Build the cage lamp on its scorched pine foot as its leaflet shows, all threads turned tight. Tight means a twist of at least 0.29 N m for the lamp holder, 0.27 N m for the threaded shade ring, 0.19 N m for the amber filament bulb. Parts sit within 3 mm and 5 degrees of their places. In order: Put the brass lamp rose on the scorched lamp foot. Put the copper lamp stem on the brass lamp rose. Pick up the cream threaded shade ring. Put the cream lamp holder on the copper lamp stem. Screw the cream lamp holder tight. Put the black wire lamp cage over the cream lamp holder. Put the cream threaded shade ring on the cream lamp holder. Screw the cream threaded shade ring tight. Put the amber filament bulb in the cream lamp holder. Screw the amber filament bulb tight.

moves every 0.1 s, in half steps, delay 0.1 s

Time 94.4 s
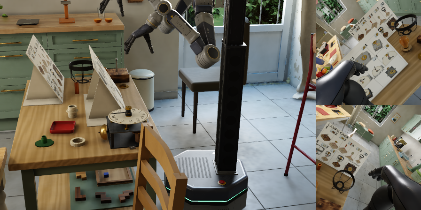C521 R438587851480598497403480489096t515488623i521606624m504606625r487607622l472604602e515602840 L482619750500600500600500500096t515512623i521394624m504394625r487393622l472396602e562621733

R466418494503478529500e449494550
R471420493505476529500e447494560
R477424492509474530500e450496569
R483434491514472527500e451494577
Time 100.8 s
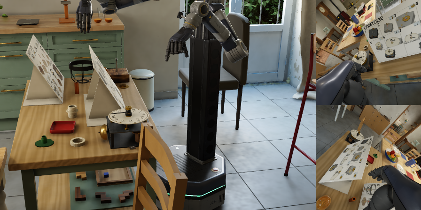C521 R415602800500600500504500400096t515488623i521606624m504606625r487607622l472604602e432586891 L526619723500600500579500561071t515512623i515395624m506457576r490460568l479462565e599621759

Lr501499499l501500498
Ll501500498
Lr500500499
hold
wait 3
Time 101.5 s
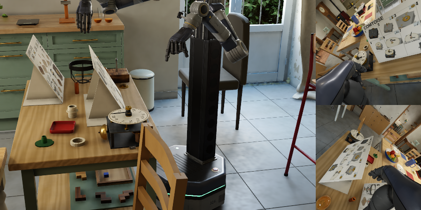C521 R415602800500600500504500400096t515488623i521606624m504606625r487607622l472604602e432586891 L525619723500600500579500561072t515512623i515395624m506456575r490460566l479461560e599621759

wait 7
L491494517500502500500t500495502i500511502
L478490533502506502500t500488501i500517498
L463500553504510503500i500515496
L450514571504514503500t500489499i500512487
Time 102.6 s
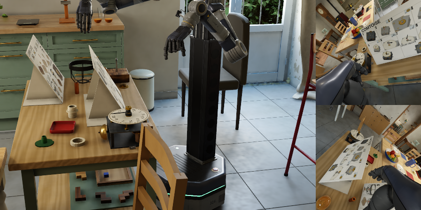C521 R415602800500600500504500400096t515488623i521606624m504606625r487607622l472604602e432586891 L519619732499600502583500556051t515501624i515413621m506456575r490460566l479461560e596621757

L442524580506518503500t500490494i501511485e470518507
L442528582506518503500t500488487i500504492e472518510
L442532580507520505500t501489484i501503495e471522515
L444534578507524505500t500493493i500502499e470522519
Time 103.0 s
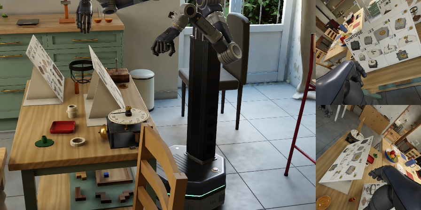C521 R415603800500600500504500400096t515488623i521606624m504606625r487607622l472604602e432586891 L506626750497600507590500543032t516486610i516421609m506456575r490460566l479461560e590626760

L445536576508526503500t500494502i502510496m500500498r500500498l500499498e473520518
L445538576510526504500t500499497i500501499m500500499r500500501l500499499e473516516
L445542576512528504500t500496496i500503499m500500499r500500499l500500499e473514514
L445542576512530504500t500501495i499495501m500500501r500500501l500500501e474512510
